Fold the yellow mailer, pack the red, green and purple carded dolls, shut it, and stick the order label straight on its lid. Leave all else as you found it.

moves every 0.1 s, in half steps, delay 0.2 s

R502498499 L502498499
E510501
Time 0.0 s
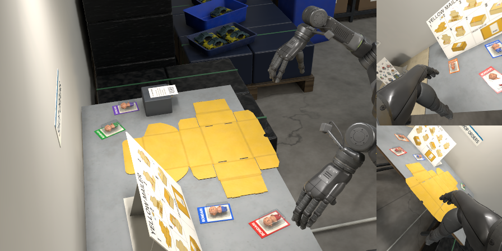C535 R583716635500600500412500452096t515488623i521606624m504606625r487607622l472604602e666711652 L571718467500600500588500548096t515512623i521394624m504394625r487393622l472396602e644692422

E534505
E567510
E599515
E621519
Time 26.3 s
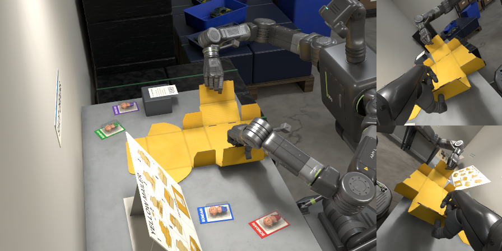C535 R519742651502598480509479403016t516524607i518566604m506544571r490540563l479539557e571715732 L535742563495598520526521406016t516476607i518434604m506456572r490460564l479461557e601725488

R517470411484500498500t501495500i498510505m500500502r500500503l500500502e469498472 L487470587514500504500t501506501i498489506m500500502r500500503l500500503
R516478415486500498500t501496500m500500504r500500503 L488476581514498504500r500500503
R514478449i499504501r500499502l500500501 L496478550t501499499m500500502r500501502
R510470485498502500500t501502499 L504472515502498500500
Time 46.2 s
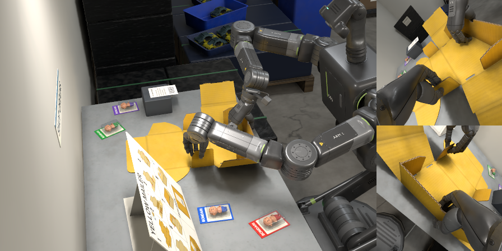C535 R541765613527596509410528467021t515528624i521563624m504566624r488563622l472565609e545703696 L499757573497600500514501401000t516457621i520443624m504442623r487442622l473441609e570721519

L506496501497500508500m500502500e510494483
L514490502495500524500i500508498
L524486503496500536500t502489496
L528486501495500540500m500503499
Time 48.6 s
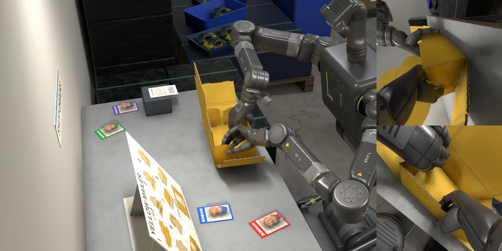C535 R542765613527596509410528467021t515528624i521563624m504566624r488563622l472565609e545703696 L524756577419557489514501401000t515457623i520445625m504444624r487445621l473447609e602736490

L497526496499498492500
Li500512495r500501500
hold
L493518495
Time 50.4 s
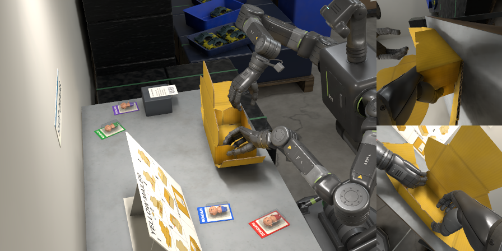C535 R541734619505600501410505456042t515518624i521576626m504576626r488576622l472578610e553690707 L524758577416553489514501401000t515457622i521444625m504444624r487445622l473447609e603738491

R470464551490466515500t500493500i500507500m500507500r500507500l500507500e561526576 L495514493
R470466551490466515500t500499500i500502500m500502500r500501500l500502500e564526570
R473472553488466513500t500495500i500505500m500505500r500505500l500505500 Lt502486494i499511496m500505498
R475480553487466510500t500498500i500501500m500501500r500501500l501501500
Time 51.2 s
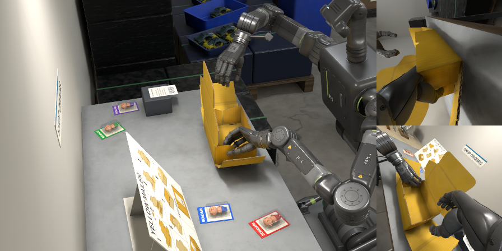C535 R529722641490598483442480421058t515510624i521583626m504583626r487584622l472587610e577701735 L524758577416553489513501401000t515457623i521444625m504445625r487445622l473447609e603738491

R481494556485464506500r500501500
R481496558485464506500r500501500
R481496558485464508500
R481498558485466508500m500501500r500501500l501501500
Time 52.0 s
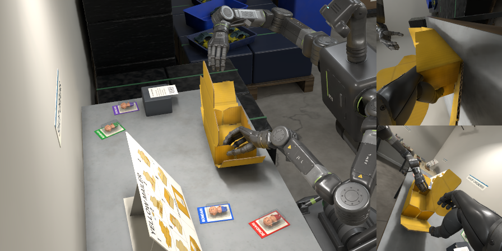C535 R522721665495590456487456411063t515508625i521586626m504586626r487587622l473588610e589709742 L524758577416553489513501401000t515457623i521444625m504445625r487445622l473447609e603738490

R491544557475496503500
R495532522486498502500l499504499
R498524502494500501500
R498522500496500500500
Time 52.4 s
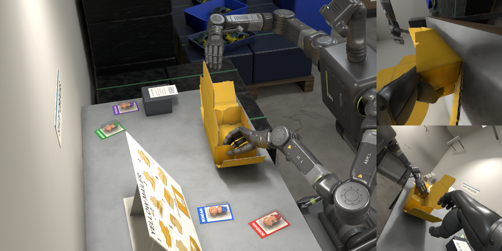C535 R519729679496580440495439421063t515508625i521586626m504586626r487587622l473587610e593711744 L524758577416553489513501401000t515457623i521444625m504445625r487445622l473447609e603738490

R500522502494500499500l501500500e500514498 Lt503486494
R500522502494500499500l501499500e500524498
R500524504494500501500e498530498
R498522504492500501500e500526498
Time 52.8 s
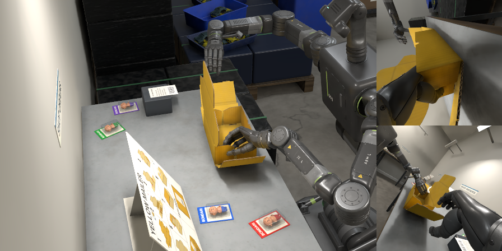C535 R519734679496577436495436423063t515508625i521586626m504586626r487587622l472590609e593713744 L524758577416553489514501401000t515457623i521445625m504445625r487445622l473447609e603738490

R500526504492500501500l499501499e500528498
R500544496490500501500e500542496
R501568492486500500500e501558492
R501572490484500500500l500502499e501562488
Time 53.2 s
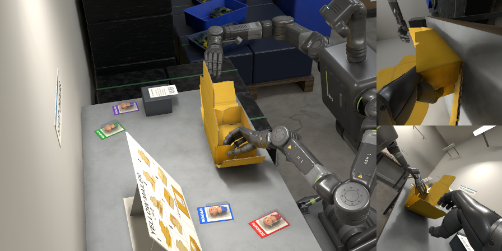C535 R519739680495573432495432427063t515508625i521586626m504586626r487587622l473586610e594718743 L524758577416553489513501401000t516457623i521445625m504445625r487445622l473447609e603738490

R501544492
hold
Rl499505499
hold
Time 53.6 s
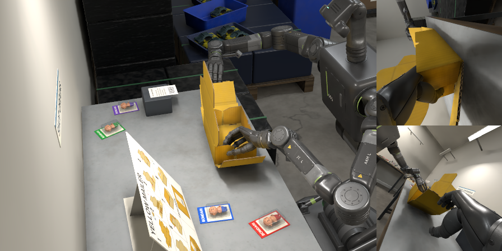C535 R519750679495567426496426433063t515508625i521586626m504586626r487587622l474584611e594729742 L524758577416553489513501401000t516457623i521445625m504445625r487445622l473447609e603738490

Rl499503499
Rl499503499
Rl499501499
R499498496l499503499
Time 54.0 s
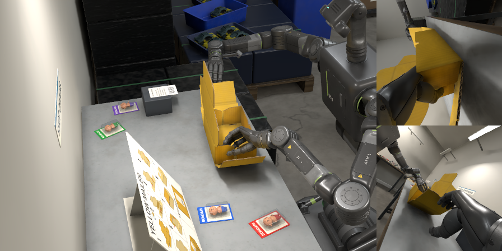C535 R519750679495567426496426433063t515508625i521586626m504586626r487587622l473586610e594729742 L524758577416553489514501401000t516457623i521445625m504445625r487445622l473447609e603738490

R499498494
Rl500503499
hold
hold
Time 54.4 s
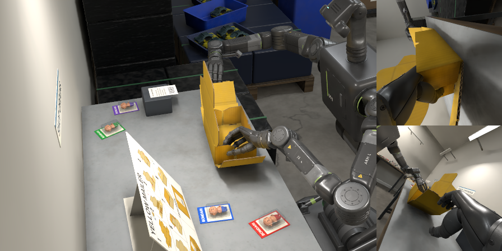C535 R519750678495567426496426433063t515508625i521586626m504586626r487587622l473585610e594729741 L524758577416553489514501401000t516457623i521445625m504445625r487445622l473447609e603738490

R504500480
R509498463e502514498
R508482451500496500500e497530492
R505468444500494500500e488540484
R505456428500494500500e479548475
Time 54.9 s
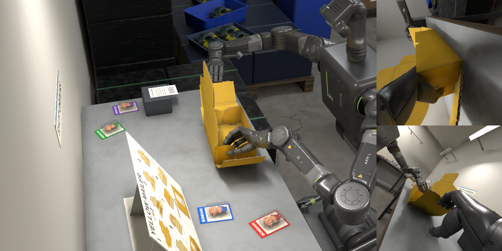C535 R520750675495567426496426433063t515508625i521586626m504586626r487587622l474586610e594730741 L524758577416553489513501401000t516457623i521445625m504445625r487445622l473447609e603738490

R507456412500494500500e472558466
R508464404500494500500e464554461
R508478404500494500500
R509492406500492500500i500501500
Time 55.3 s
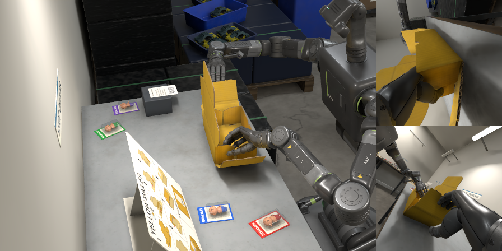C535 R521742660498567426499426433063t515508625i521586626m504586626r487587622l474586610e590740737 L524758577416553489514501401000t516457623i521445625m504445625r487445622l473447609e603738490

R508504414498492500500
R507514426498494500500
R505522440500494500500
R503524456i499500500 Lt504486495
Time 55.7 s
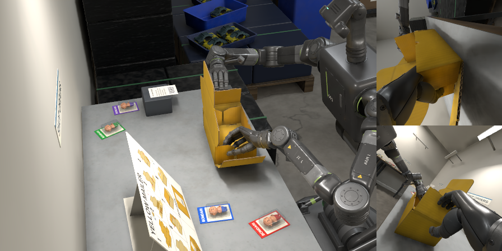C535 R523740642503567426502426433063t515508625i521586626m504586626r487587622l474586610e582747729 L524758577416553489514501401000t516457623i521445625m504445625r487445622l473447609e603738490

R502524468502496500500r500499500
R501520476516498502500t500506500i500497500m500499500l499502499e484486496
R502516482530498502500t501514499i500493500m500497500r500496500l499499499
R502514486540500503500t501517499i500491500m500496500r500495500l499497499
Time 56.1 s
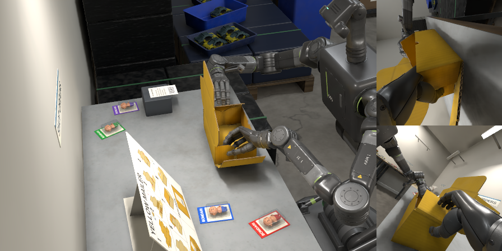C535 R524745633505567426504426433063t515508625i521586626m504586625r487587622l474586610e579751724 L524758577416553489514501401000t516457623i521445625m504445624r487445622l473447609e603738490

R501516488540500503500t500509500i500497500m500497500
R501518488540500503500t501505500i500498500m500497500r500495500l499498498
R501522488540500503500t500502500r500497500
R501526490540500503500i500498500
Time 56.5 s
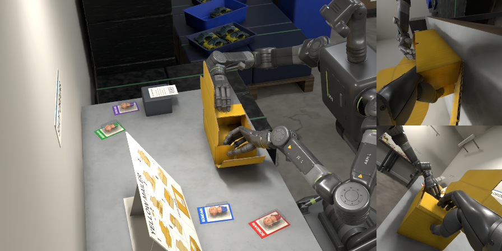C535 R524748631504583444506444417053t515515624i521582626m504584625r487582622l473582610e573744724 L524758577416553489513501401000t516457623i521445625m504445625r487445622l473447609e603738490

R501526492538500503500t501505500i500495500m500496500r500497500l500497500
R500526496538500503500t501506500r500496500l500496500
R500524498536500502500m500496500r500495500l500496500
R496526498532498502500t500506499i500496499m500496499r500498500l500496500
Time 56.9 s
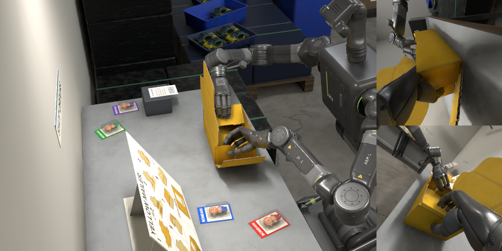C535 R524753630502595469507469405050t515516624i521580626m504581625r487579622l472580609e567739721 L524758577416553489514501401000t516457623i521445625m504445625r487445622l473447609e603738491

R494526497530496504500t500505499i500496499m500496499r500499500l500496500
R494526499526494503500t499505499i500496499m500496499r500498500l500496500
R494524501522492503500t500505499i500496500m500497500r500499500
R493518505514492502500t500505499i500496500m500497500r500499500
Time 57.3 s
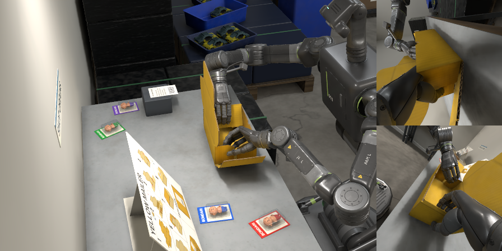C535 R523759631501600492509492401039t515522624i521575625m504576625r487575622l472575609e562736717 L524758577416553489514501401000t516457623i521445625m504445625r487445622l473447609e603738491

R493510507508494501500t501506499i500496500m500497500r500498500l500498500
R495504509506498501500t501507499i500495499m500497500l500498500
Rt500507499i500494499m500496500l500498500
R497500506t500507499i500493499m500496500r500498500l500498500
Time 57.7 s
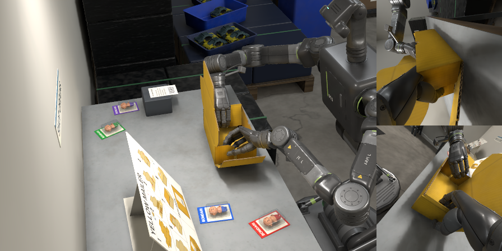C535 R522763632500600503514503401031t516527623i521572625m504573624r488574622l472572609e559736714 L524758577416553489514501401000t516457623i521445625m504445625r487445622l473447609e603738491

R497500506500500500500t500507498i500492499m500495499l500498500
R497500508488500499500t500508498i499491499m500494499r500498499l500498500
R497500510474500497500t501509498i499489498m500493498r500497499l501498500e525508529
R497498512464502496500t501509498i499489498l501498500
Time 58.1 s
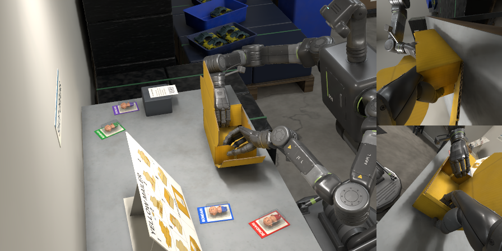C535 R522763633499600505515505401025t516532622i521571625m504572625r488572622l472570609e559735713 L524758577416553489514501401000t516457623i521445625m504445625r487445622l473447609e603738491

R497498512464502496500t501510497i500488497m500492498l500498500
R497498508470502496500t501510497i500487497m500492498l500498500
R497498506482500498500t501511497i500487497m500492498r500498500
R498496500504500500500t501512497i499487497m500492498r500498500
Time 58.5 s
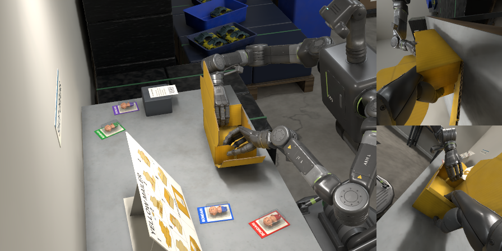C535 R522763634502599484514484402020t516535622i521569625m504570625r487570621l473568609e564738719 L524758577416553489514501401000t516457623i521445625m504445625r487445622l473447609e603739491

R500496496524500503500t501513496i499486497m500492498r500498500
R501496492535502506500t501514495i499485496m500491497r500498500l500497500
R501496492534502506500t501516494i500485495m500491497r500498500
R500496498510500501500t501518493i500486495r500498500
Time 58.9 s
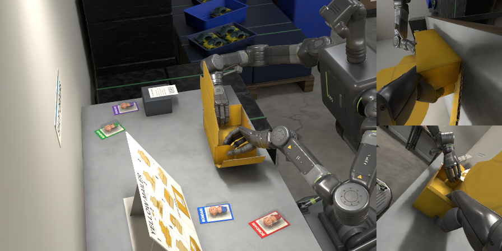C535 R522763634503599485515485402015t516536622i521567625m504567625r487568621l473567609e564738719 L524758577416553489514501401000t516457623i521445625m504445625r487445622l473447609e603739490

R500498502482500496500t502520492m501493498r500497500l500498500
R499500506466500494500t502521491i499487496
R499500506464500496500t502521491i499486496m501493498r500497499
R500498504474500497500t502521491i499485495m500492497r500497499l500498500
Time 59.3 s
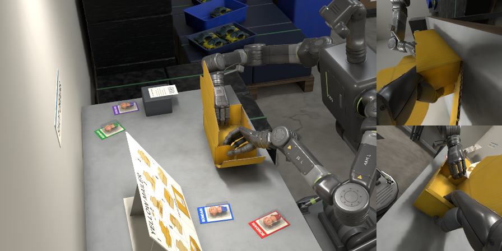C535 R522763634501600493514493401011t516537622i521563624m504564624r487566621l473565609e562737717 L524758577416553489513501401000t516457623i521445625m504445625r487445622l473447609e603738490

Rt502522491i499484494m500491496
R498494498504502502500t502523490i499484494
R499494494518502504500t502525489i499483494l501497499
R501496492526502503500
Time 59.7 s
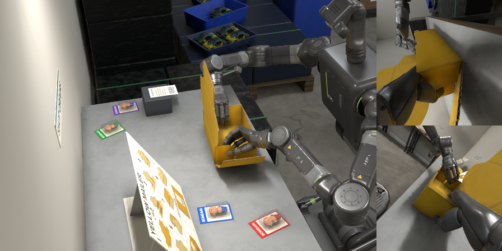C535 R522763634504597477515477404010t516538622i521562625m504563625r487564621l472565609e566740720 L524758577416553489513501401000t516457623i521445625m504445625r487445622l473447609e603738490

R501498490528502503500t503525488i499483493m500491496r501497500l501497499
R503498492520502502500t503527486i499481492m500490496
Rt504528486l500499500
Rt504529485m500491497r500497499
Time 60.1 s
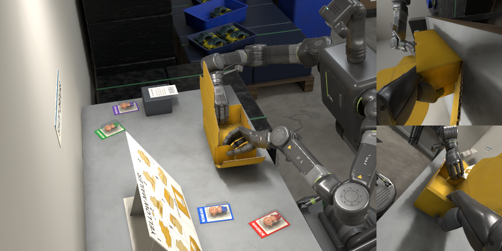C535 R521763634501600493515493401006t516539622i521561625m504561624r488563621l473562609e562737717 L524758577416553489513501401000t516457623i521445625m504445625r487445622l473447609e603738490

Rt505530484i500482493m501491497r500497499
Rt505531483i500481492m501490496r500497499l500499500
R505498495501500508500t504526487i501484494m501491497
R507498495503500523500t503520491i501488495m500494497r500499500e512490518
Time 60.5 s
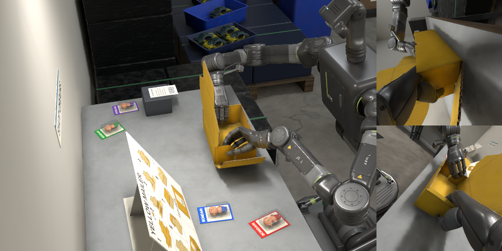C535 R521763635501600497514497401003t515541621i519559624m504559624r488561621l473562609e561736716 L524758577416553489513501401000t516457623i521444625m504445624r487446622l473447609e603738490

R509498495502500534500t502516494i501490497m500495498
R509498495498500536500t501513495i499492497m500496498r499500500
R508500497495500538500t501511496i500494498m500497498l500501500
R506500497495500540500t501510497i500495498
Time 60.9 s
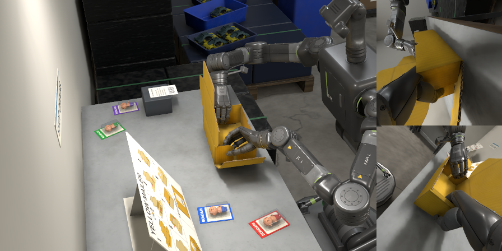C535 R522762634487599498514500401004t515540622i521558624m504559625r488560621l473561609e563735719 L524758577416553489513501401000t516457623i521444625m504445624r487446622l473447609e603738490

R506502499495500540500t501509497i500496499m500498499
R504504499493500539500
R504506499494500534500t501510497
R502508498497498528500
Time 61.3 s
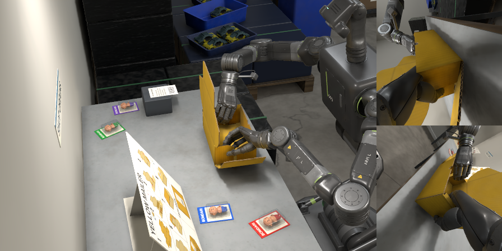C535 R522762634461592495514501401005t515538623i521558624m504559624r487560621l473562609e570735725 L524758577416553489514501401000t516457623i521444625m504445624r487446622l473447609e603738490

R500510498498498518500
R500516498
R498524498
R498528498t499509497i500497499
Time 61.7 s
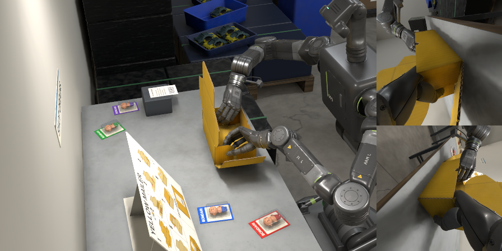C535 R521763634444583492514500401006t516538623i521558625m504559624r487560621l473562609e575735730 L524758577416553489514501401000t516457623i521444625m504445624r487446622l473447609e603738491

R496530498t500505499i500499500m500499500
R494532497t501500500i500501500m500501500
R492532497t501500500i500502500m500502500r500501500l500501500
R492530499t501500499i500503500m500503500r500502500l500502500
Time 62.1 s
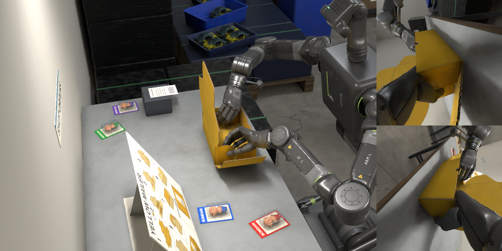C535 R522763634445583492514500401006t515536624i521557624m504558624r487560621l473562609e575736729 L524758577416553488514500401000t516458623i521445625m504445625r487446622l473447609e603738491

R490530499t501501499m500501500r500501500
R490532501
R490534501t501503499
R490536503t501504499
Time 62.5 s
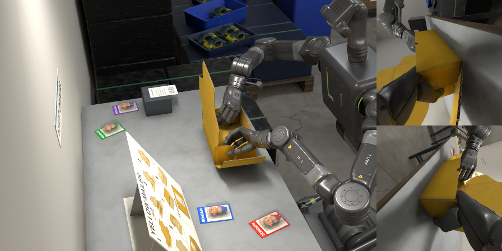C535 R521764633445583491514499401012t515532624i521560624m504560624r487562621l473563609e574736729 L524758577416553488514500401000t516458623i521445625m504445625r487445622l473447609e603739491

R490536503t501505499
R496502500500500500500m500501500 L496502500500500500500
R496500500t502506499
Rt502506499
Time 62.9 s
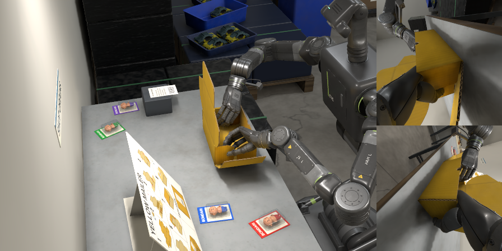C535 R521765632445583492514500401013t516532624i521560625m504560624r487561621l473564609e574737728 L524758577416553488514500401000t516458623i521445625m504445625r487445622l473447609e603739491

Rt502507498 Lt503485494i499512495m500505497
Rt501507498
hold
Rt498501500i500500501m500500501r500499501l500499500
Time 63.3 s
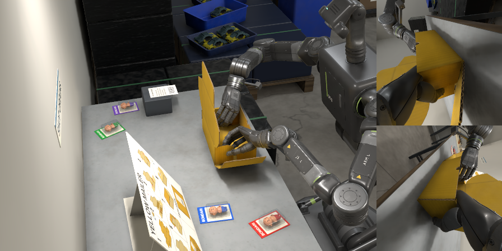C535 R520764632445583492514500401013t517533624i521560625m504561624r487561621l473564609e573737728 L524758577416553488514501401000t516457623i520444625m504445624r487446622l473447609e603738491

R496510498501496504500t498503499i500501500m500502501r500496501l500496501
R493514495503494506500t499508497i500498499m500500501
R492512497505494505500t500515495i500494498m500498499l500497500
R494508501508498503500t500520493i500493497m500496498
R494510503i500494498
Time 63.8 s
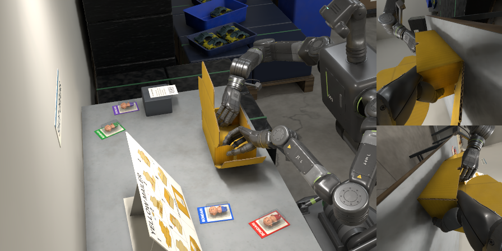C535 R520764632443582492515501401014t517532624i521560625m504562625r487559622l473561610e573737728 L524758577416553488514500401000t516457623i519445625m504445624r487446622l473447609e603738491

R496510501 L497502496500500500500t502490496i500508497m501503499r500501500
L497504492500498498500t500497499i500502499m500501500r500501500
Ri499495498r500499500l500499500 L497504488498496498500t500501500i500499500m500499500r500499500l500499500
Rm500499500 L497500488499496496500t500502500i500499500m500499500r500498500l500498500
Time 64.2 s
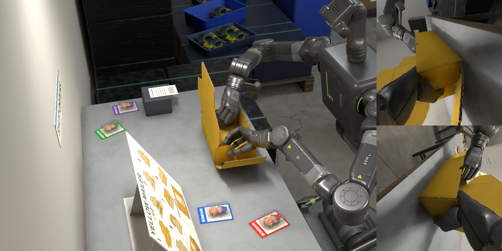C535 R519764633443582495515505401006t517536623i521556623m504558623r487558622l473559609e572737727 L524758577416553488514500401000t516457623i519444625m504445624r487446622l473447609e603738491

Rt500516494 L497496492500498496500t501500500r500500499l500499500
L499488496502500496500t501500500r500499500l500499500
L500478498503500492500t500502500i500497500m499497500r500497500l500497500
Rm500499500 L504464500502500480500t499511500i500491500m499489500r500487500l499488500
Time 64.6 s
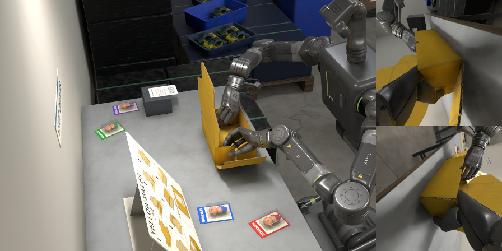C535 R519764633443582496515506401006t517536623i520556623m504557623r487557622l473559609e572737727 L524758575418556486516500401002t516460623i519443625m504444625r487444622l473446609e603737490

Ri500494498r501497499 L510454501504500468500t499506500i501497500m500496500r500495500l499492500
R498510502 L516446500507500463500t499509500i501494500m500493500r500493500l499491500
Rt500516494 L517444496507500461500t500504501i501498500m501498501r500499500l500495500
L517444492507500459500t500509501i501492500m500492501r500493500l500490500
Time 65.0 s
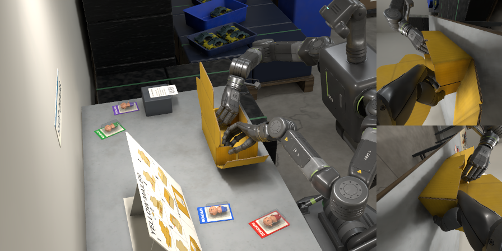C535 R519764632443582495516505401005t517537623i520556623m504557623r487557622l473558609e572737727 L525752575426566487516500401015t516467624i520437625m503436625r487436622l472437609e599730490

L518444486509500461500t500504500i501497500m500497500r500497500l500496500
L519446478515500464500t500508500i500493500m500493500r500493500l500493500
L520448466518498466500t500502500i500498500m500498500r500499500l500499500
Ri500493498m500498499 L518454454526496471500t500507500i500493500m500493500r500494500l500494500
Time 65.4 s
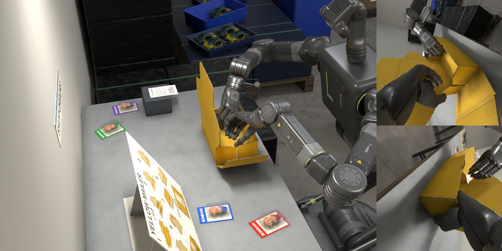C535 R519764632443582495516505401005t517537623i520556623m504557623r488557622l473558609e572737727 L530741574447584491516500401028t515474624i521432625m504431626r487431622l472429609e595720490

L515456441531494474500t500503500i500498500m500497500r500498500l500497500
L514462435533494478500t500508500i500493500m500493500r500492500l500492500
L514466433534494482500t500503500i500498500m500498500r500497500l500498500
Rt501516494m500499500 L512468433534494482500t500507500i500493500m500493500r500493500l500493500
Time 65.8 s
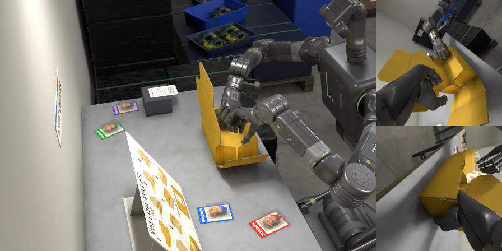C535 R519764632443582495516505401005t517537623i521556624m504557623r488556622l473558609e572737727 L534732565466594506520514403039t515480624i521426625m504425625r487426622l472424610e601718486

L512470433534494482500t500502500i500498500m500498500r500498500l500498500e553504478
L513478429536494484500t500507500i500493500m500493500r500493500l500495500
L514492421538494489500t500502500i500498500m500498500r500498500l500499500
Rm500498499r500498499 L515520413537498496500t500507500i500494500m500494500r500494500l500495500
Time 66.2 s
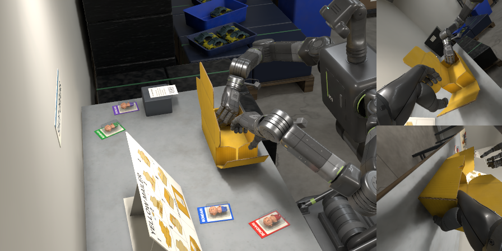C535 R519764632443582495516505401005t517537623i521556624m504557623r488556622l473558609e572737727 L537725552478593528527534410051t515486624i521421625m504419625r487420622l472417610e612720481

L515546413538500505500m500497500l500495500
L512576435535500510500t500504500
L507598463533500512500
L499612492529500512500l500499499e525568513
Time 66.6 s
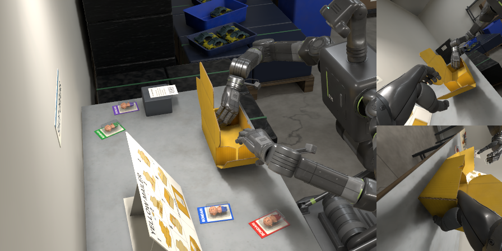C535 R519764632443582495516505401005t517536623i521556624m504557623r488556621l473558609e572737727 L540727536479583552530556423062t515491624i521415626m504414625r487415622l472412610e626724478

L497604510521500509500e509584523
L499568512511500505500l499497499
hold
L500500502500500500500
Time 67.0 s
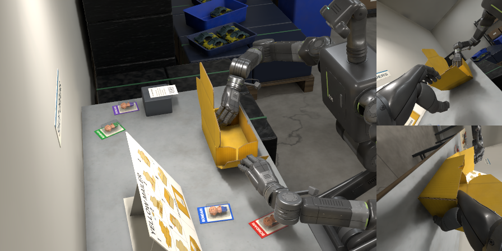C535 R519764632443582495516505401005t517536623i521556624m504557623r487556621l473558609e572737727 L541748532473568568525573436064t515493624i521414625m504414625r487414622l473413610e632737480

hold
hold
hold
hold
L500498504
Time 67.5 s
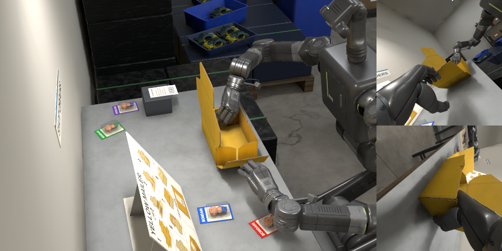C535 R519764632443582495516505401005t517536623i521556624m504557623r487556621l473558609e572737727 L541751533473567569524574438064t515493624i521414625m504414625r487414622l472412610e633740481

hold
hold
L499498506
L507496521500496500500e512504499
L513490540500494500500e522510503
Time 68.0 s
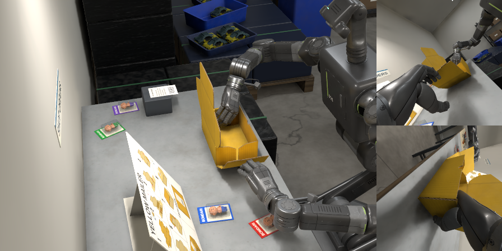C535 R519764632443582495516505401005t517536623i521556624m504557623r487556621l473558609e572737727 L541751533473567569524574438064t515493624i521414625m504414625r487414622l472412610e633740481

Rr500499500 L506476551e505520509
L491462559500502500500e478522511
L481456572500506500500
Rr500498499 L477454586500508500500
